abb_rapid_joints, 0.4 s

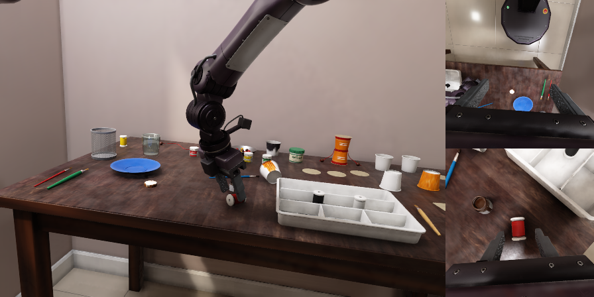R joints 73 43 -115 87 -50 -36 -6, 509 -304 39, 32 -29 -90, -68 -74 0, 54. L joints 158 6 -115 121 -35 49 -145, 302 -38 431, 0 0 -100, 0 100 0, 110. Torso joints 803. Camera -201 -389 317, 96 16 -24, 18 -98 7
T_ROB_R: MoveAbsJ [72.5,43.0,-114.8,86.5,-50.1,-36.4,-5.7], vmax, fine, tool0;
T_ROB_R: g_MoveTo 54.4;
T_ROB_L: MoveAbsJ [157.8,5.9,-115.2,121.0,-35.5,48.7,-145.4], vmax, fine, tool0;
T_ROB_L: g_MoveTo 110.0;
Set_torso [803.2];

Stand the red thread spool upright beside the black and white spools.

T_ROB_R: MoveAbsJ [68.9,38.2,-117.5,88.4,-50.0,-56.0,1.7], vmax, fine, tool0;
T_ROB_L: MoveAbsJ [157.8,5.8,-115.2,120.9,-35.5,48.7,-145.4], vmax, fine, tool0;
